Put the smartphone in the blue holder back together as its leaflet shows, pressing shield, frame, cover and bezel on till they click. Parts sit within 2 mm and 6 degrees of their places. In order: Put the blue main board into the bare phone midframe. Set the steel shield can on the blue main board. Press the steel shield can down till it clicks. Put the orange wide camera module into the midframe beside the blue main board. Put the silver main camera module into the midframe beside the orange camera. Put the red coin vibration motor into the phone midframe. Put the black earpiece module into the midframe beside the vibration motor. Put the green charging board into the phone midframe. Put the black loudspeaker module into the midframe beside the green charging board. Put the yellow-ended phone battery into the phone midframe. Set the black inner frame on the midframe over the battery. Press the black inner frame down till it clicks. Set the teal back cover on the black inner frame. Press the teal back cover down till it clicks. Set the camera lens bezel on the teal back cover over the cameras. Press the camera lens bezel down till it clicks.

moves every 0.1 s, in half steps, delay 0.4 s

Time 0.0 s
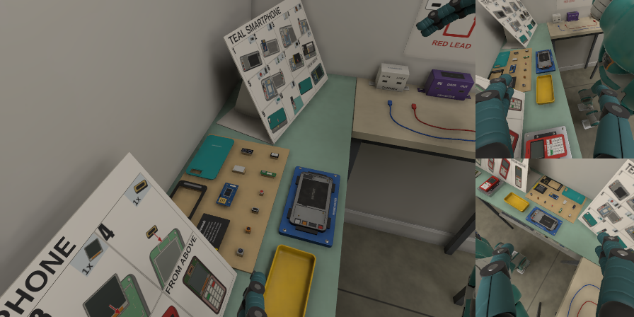C543 R589551375437577494475487596126t500425646i512574647m488574647e662567403 L519578275536551578587511452126t500575645i512426647m488426647e517603181

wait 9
R498500500t500501500i500499500m500499500
R490506499504496498500t500509500i500491500m500491500
R477512496508492497500t500512500i500488500m500488500
R463518494512488495500t500511499i500489499m500489499
R453522495513486493500t500508499i500490499m500490499
R439528492513486493500t500506500i500489500m500489500
R429534491513484491500t500506500i500488500m500488500
R425538492513484491500t500506500i500488499m500488499
R425538492511484493500t500507500i500488494m500488494
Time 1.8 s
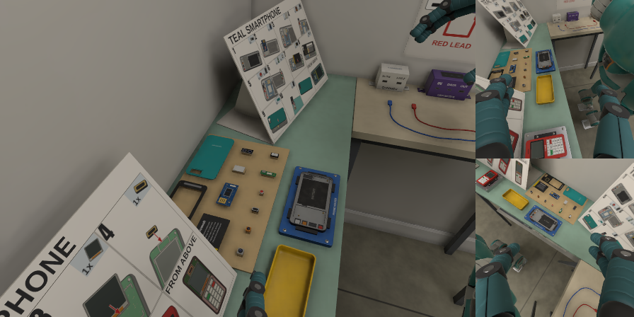C543 R584554375439579495469482594108t500437646i512562647m488562647e660565404 L519578275536551578587511452126t500575645i512426647m488426647e517603181

R425538490509484491500t500508500i500487489m500487489
R427538490509484491500t500509500i500487486m500487486
R427540492509484491500t500509496i500489490m500489490
R427540492509484491500t500509492i500497495m500497495
R427540490509484489500t500509488i500498498m500498498
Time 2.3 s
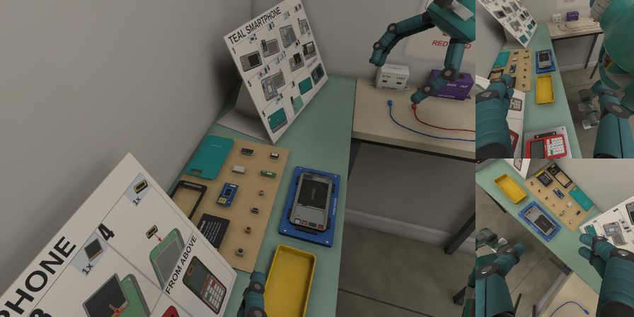C543 R565563372447585496454475585080t500447646i512543645m488543645e646557410 L519578275536551578587511452126t500575645i512426647m488426647e517603181

R427540492509484489500t500512487i500497499m500497499
R427542492509484489500t500510492
R427542492507484489500t500505500
R427542490507484489500t500504503i500492498m500492498e415504495
R429544491507484487500t500498500i500499500m500499500
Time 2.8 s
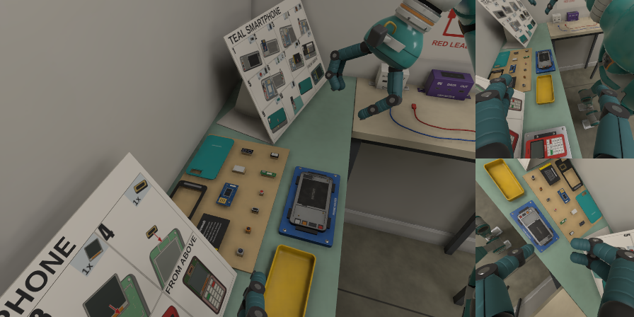C543 R545575369457590496439474574051t500462638i512530631m488530631e624552415 L519578275536551578587511452126t500575645i512426647m488426647e517603181

R429544491505484487500t500500497
R429546491505484487500t500501497i500503501m500503501
R431548491505484487500
R433550491505484487500
R433552491505484487500
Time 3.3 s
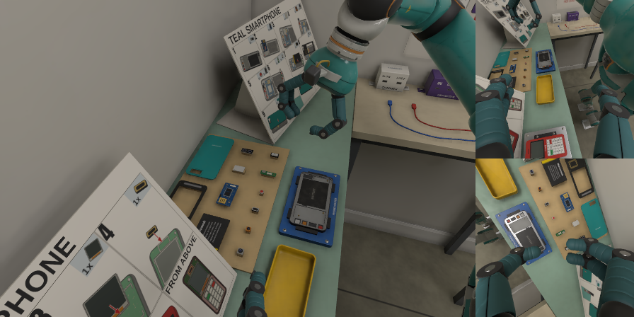C543 R526587367468595497425477562035t500471632i512523630m488523630e599554415 L519578275536551578587511452126t500575645i512426647m488426647e516603181

R435554491505484487500
R439558492505484487500
R443560494505484487500
R455556495503484488500
R467550495503484488500
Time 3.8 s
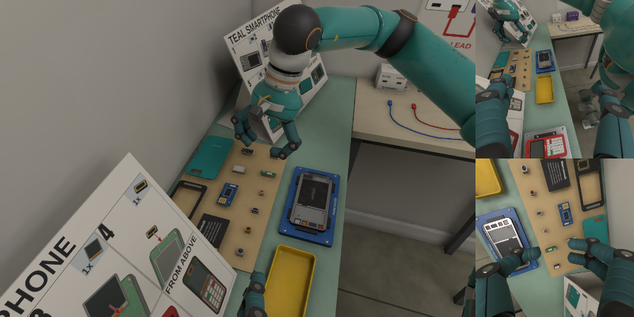C543 R507600364482598497414486549037t500472629i512526630m488526630e577560409 L519578275536551578587511452126t500575645i512426647m488426647e516603181

R481540496503488488500
R492530497503490492500
R496516500502494496500
Re500492498
hold
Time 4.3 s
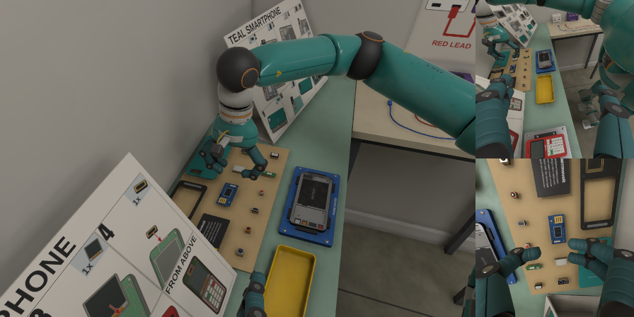C543 R494616362496600499406496534037t500472629i512526630m488526630e562567400 L519578275536551578587511452126t500575645i512426647m488426647e516603181

hold
R502502500
hold
hold
R496514496
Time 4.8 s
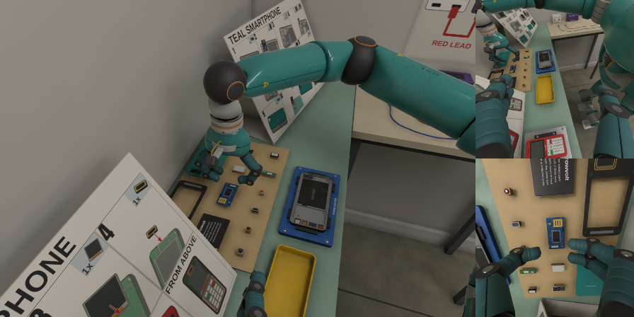C543 R493620362500600500405500530037t500472629i512526630m488526630e559568398 L519578275536551578587511452126t500575645i512426647m488426647e517602181

R493532493502500500500
R493540493
R495538492502498500500
R498530496
R498522498
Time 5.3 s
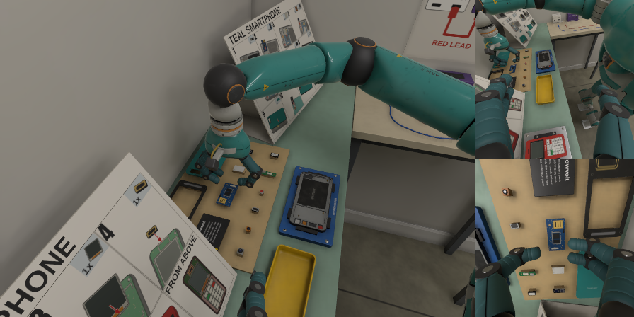C543 R492622362500600500405500530037t500472629i512526630m488526630e559568398 L519578275537551578587511452126t500575645i512426647m488426647e517602181

R500512500
hold
R500500500
Rt500506500i500496500m500496500
Ri500495500m500495500
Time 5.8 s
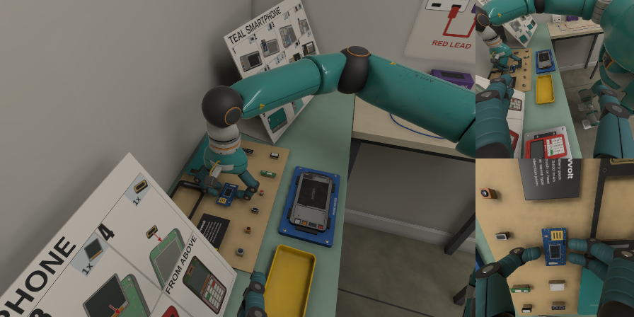C543 R491630361500600502404500529037t500472629i512526630m488526630e557573397 L519578275536551578587511452126t500575645i512426647m488426647e517602181

Rt500505500i500495500m500495500
Rt500500499i500500499m500500499
Ri500501500m500501500
Rt500500499i500501500m500501500
Ri500499500
Rt500502501i500498500m500498500
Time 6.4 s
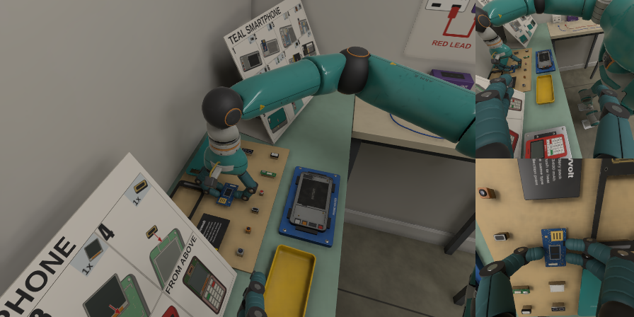C543 R491630361500600502404500529028t500477629i512522630m488522630e557573397 L519578275536551578587511452126t500575645i512426647m488426647e517602181

Rt500501501i500499500m500499500
hold
hold
hold
hold
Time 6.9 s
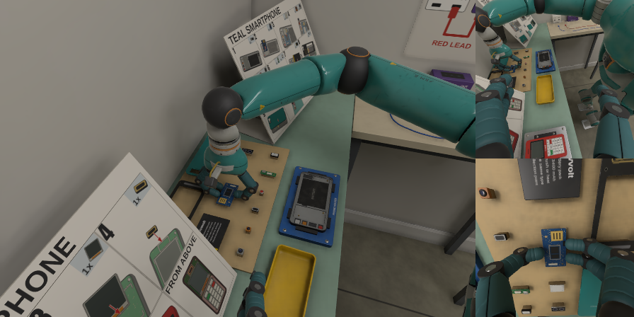C543 R491630361500600502404500529028t500477629i512522630m488522630e557573397 L519578275537551578587511452126t500575645i512426647m488426647e517602181

hold
R500492500
R500484500500502500500
R506476497500512500500
R514474497500526500500
R529470491500542500500i500499500m500499500
R545470485500554500500
R560476482500558500500
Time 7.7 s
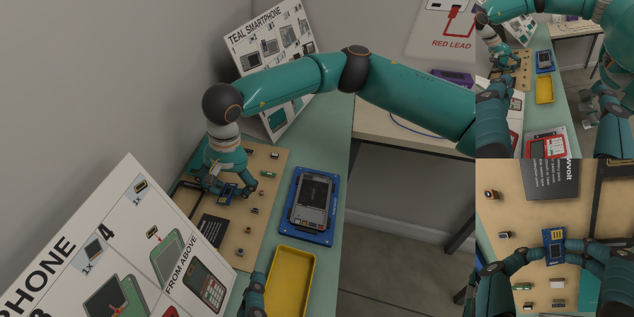C543 R491628361500600502405500531027t500478629i512522630m488522630e557572397 L519578275537551578587511452126t500575645i512426647m488426647e517602181

R568482479500560500500t500501499
R570488479500560500500t500499500
R572494476500560500500t500501500
R572500476500560500500t500500501e532484519
R572502478500560498500
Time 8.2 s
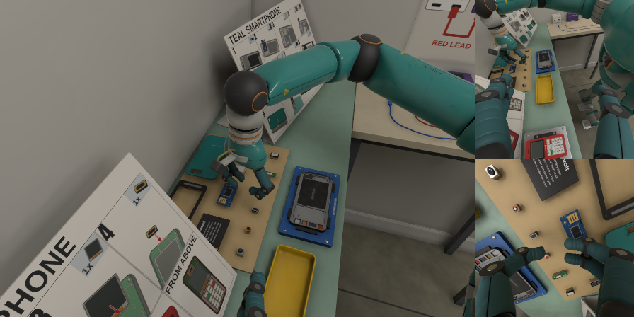C543 R503621357500600502428499569026t500478629i512521630m488521630e562568401 L519578275537551578587511452126t500575645i512426647m488426647e517602181

R570506479498560498500
R566512477498560500500
R558518482500560500500
R545520487500558498500
R527520491500548498500
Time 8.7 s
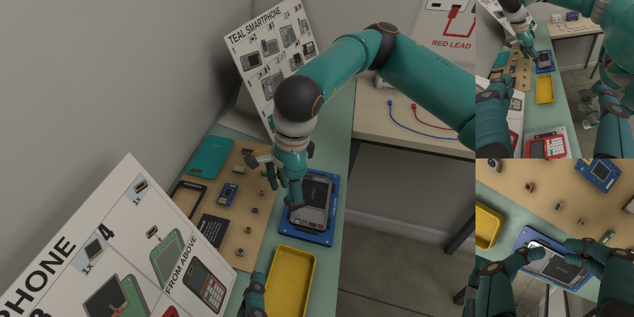C543 R523620351500600502476498597025t500478630i512521630m488521630e571564406 L519578275537551578587511452126t500575645i512426647m488426647e517603181

R514518495500534500500
R506512497500518500500
hold
hold
hold
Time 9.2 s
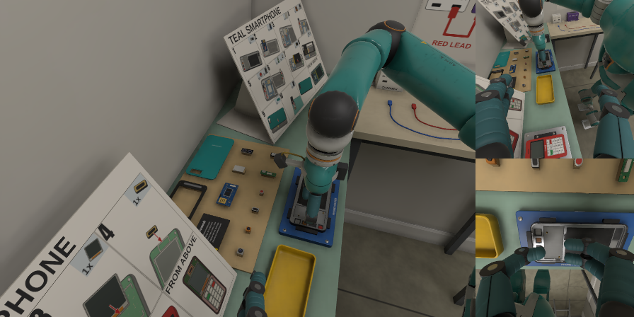C543 R535625347500600502525498597025t500478630i512521630m488521630e576565409 L519578275536551578587511452126t500575645i512426647m488426647e517603181

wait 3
Rt500494500i500506501m500506501
hold
hold
Ri500502500m500502500
hold
hold
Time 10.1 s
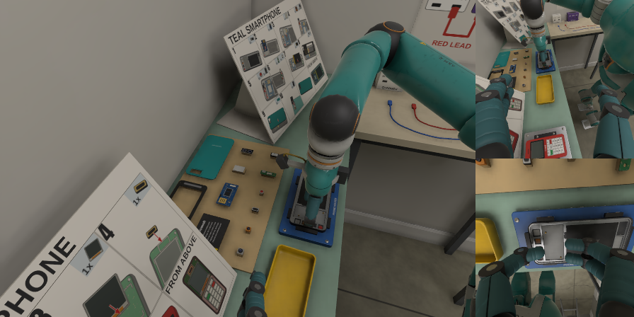C543 R535626347500600502530498595031t500475630i512523631m488523631e576565409 L519578275537551578587511452126t500575645i512426647m488426647e517603181

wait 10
R496492502e502492500
R490484503e502486500
R481480506500488500500
R467480510500474500500
R453484515500458498500
R444488518500446498500
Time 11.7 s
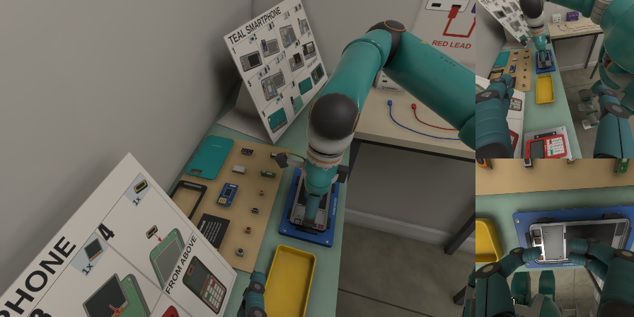C543 R535624347500600502530498595037t500472630i512526631m488526631e576564409 L519578275537551578587511452126t500575645i512426647m488426647e517603181

R438494519500442500500
R436496521500440500500
R436500521500440500500
R436502521500440500500e474506483
R434506521500440502500e474502481
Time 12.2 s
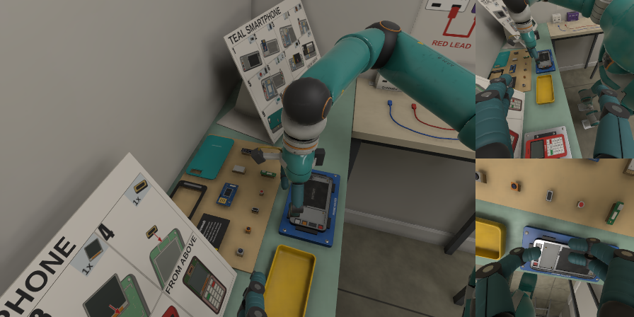C543 R523620351501600502495498600037t500472630i512526631m488527631e572564407 L519578275536551578587511452126t500575645i512426647m488426647e517603181

R434508521500440502500
R438512519500440500500
R444516518500440500500
R453520515500440500500
R463520512500442502500
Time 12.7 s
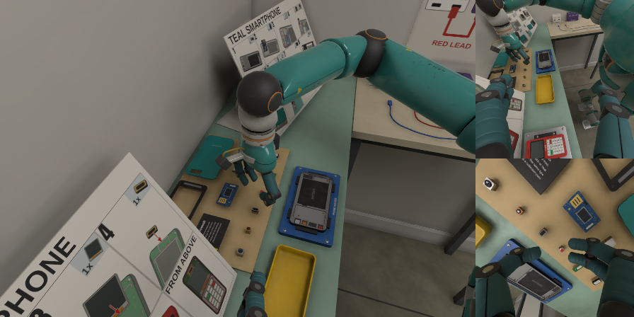C543 R505621356501600502443499582037t500472630i512526631m488527631e565566402 L519578275536551578587511452126t500575645i512426647m488426647e517603181

R477518508500452502500
R488514503500466500500
R496508500500482500500
hold
hold
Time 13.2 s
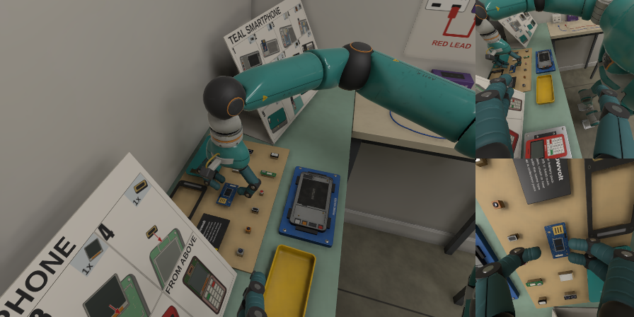C543 R492626360501600502408500540037t500472630i512526631m488527631e558571397 L519578275536551578587511452126t500575645i512426647m488426647e517603181

hold
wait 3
R500506500
R500512500500498502500
R500514500
R500512500
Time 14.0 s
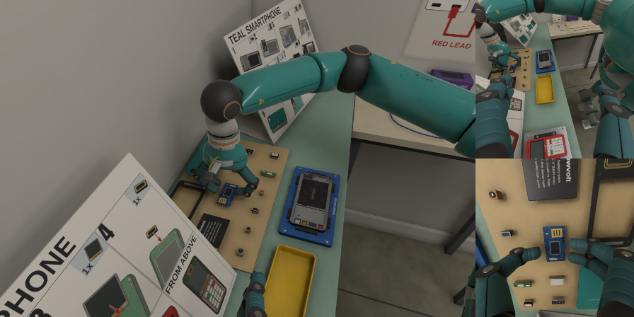C543 R491627361501600502404500529037t500472630i512526631m488527631e557572396 L519578275536551578587511452126t500575645i512426647m488426647e517603181

R500508500
R500504500
hold
Rt500507500i500495500m500495500
hold
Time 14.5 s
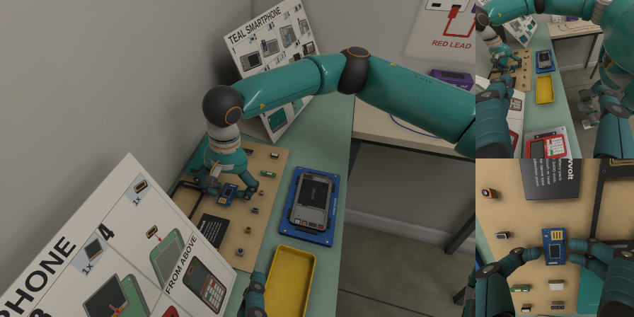C543 R491630361500600502404499528037t500472630i512526631m488527631e557573397 L519578275537551578587511452126t500575645i512426647m488426647e517603181

Ri500495500m500495500
Rt500499499i500499499m500499499
Rt500499499i500499499m500499499
Rt500500499
Ri500499500m500499500
Rt500502501i500498501m500498501
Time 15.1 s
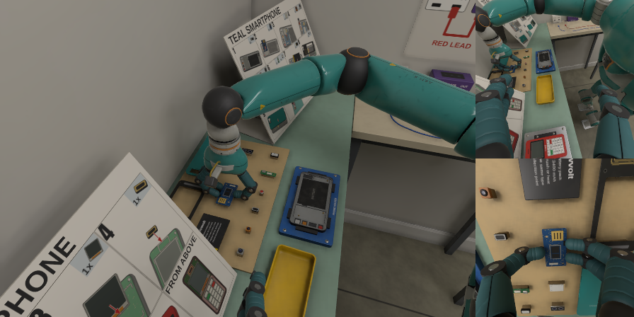C543 R491630361500600502404499528027t500478630i512522631m488522631e557573397 L519578275537551578587511452126t500575645i512426647m488426647e517603181

Rt500501500i500499500m500499500
hold
Rt500502499i500498499m500498499
hold
hold
R500492500
R500486500
hold
R500496500
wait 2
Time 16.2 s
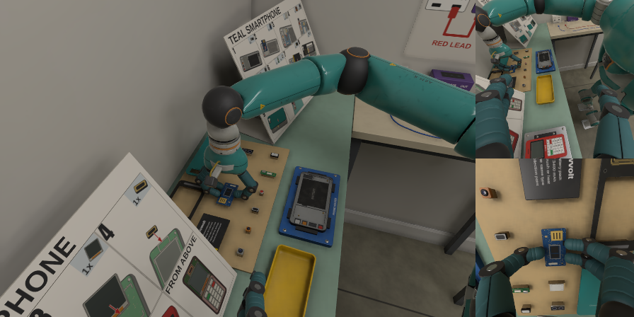C543 R491629361500600502404499528027t500478630i512521631m488521631e557573397 L519578275537551578587511452126t500575645i512426647m488426647e517603181

hold
R500492500
R500484500500502500500
R504476500500512500500
R514472497500526500500
R531472491500542500500
R547474485500554498500
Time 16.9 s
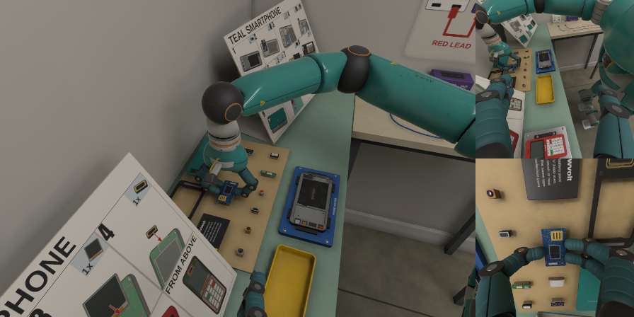C543 R491627361500600502404499528027t500478630i512521631m488521631e557572397 L519578275537551578587511452126t500575645i512426647m488426647e517603181

R560478480500558498500e531478525
R568484477500560500500
R572492476500560500500
R572498476498560498500
R570502477498560498500
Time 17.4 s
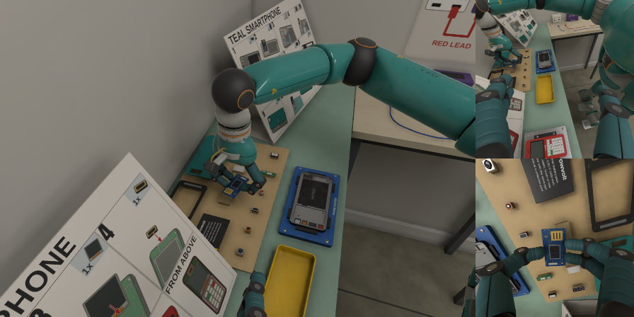C543 R497620359500600502417499555027t500478630i512521631m488521631e560569399 L519578275537551578587511452126t500575645i512426647m488426647e517603181

R570506477500560500500
R570510477500560498500
R568514479500560498500e526490513
R556520482500560500500e521494512
R543522485500558500500e515496508
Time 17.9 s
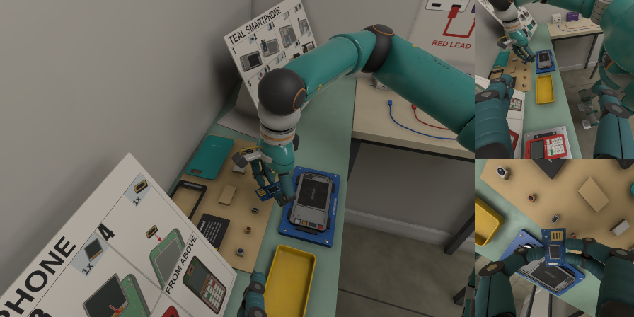C543 R517618352500600501459499591027t500478630i512521631m488521631e569565405 L519578275537551578587511452126t500575645i512426647m488426647e517603181

R525522491498548498500e509502505
R514518497498534498500
R506512499500518500500
R500504500500506500500
hold
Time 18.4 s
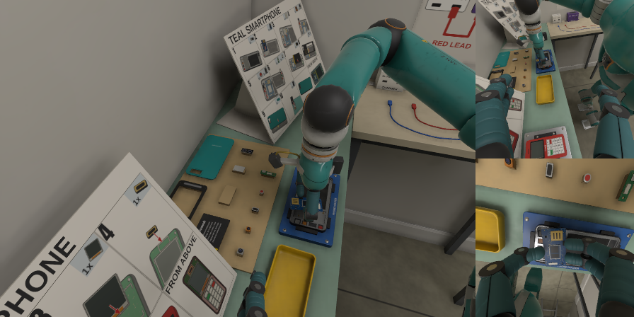C543 R533623347500600501513499599027t500478630i512521631m488521631e575563409 L519578275536551578587511452126t500575645i512426647m488426647e517603181

hold
hold
hold
hold
R500506500
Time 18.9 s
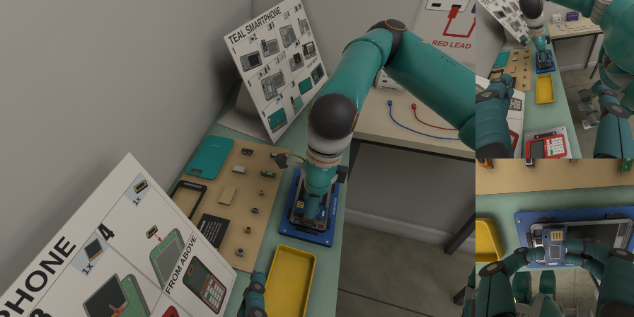C543 R535625347501600501530499596027t500478630i512521631m488521631e576564409 L519578275536551578587511452126t500575645i512426647m488426647e516603181

R500514500
R500516500
R500514500
R500508500
R500504500i500499500m500499500
Rt500501500
Rt500499500i500501500m500501500
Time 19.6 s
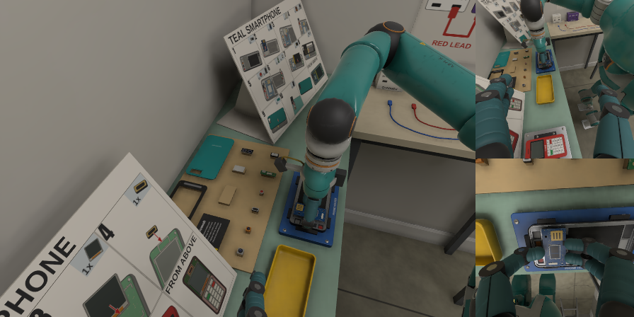C543 R535628347501600500529499596027t500478630i512521631m488521631e576565409 L519578275536551578587511452126t500575645i512426647m488426647e516603181

Rt500497500i500502500m500502500
Ri500503500m500503500
hold
Rt500499500
hold
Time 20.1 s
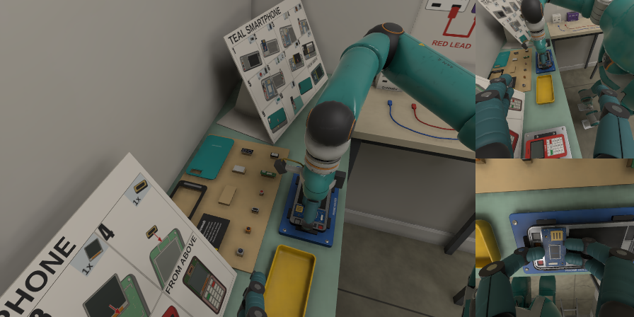C543 R535629347501600500529499596027t500477630i512522631m488522631e576566409 L519578275536551578587511452126t500575645i512426647m488426647e516603181

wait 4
R500492500
R496482504500502500500t500501500i500499500m500499500
R482478516500512500500t500504499i500498499m500498499
R467478530500524500500t500501500i500499500m500499500
R458480541500538500500t500502499i500498499m500498499
R453482547500550500500t500499500i500499500m500499500
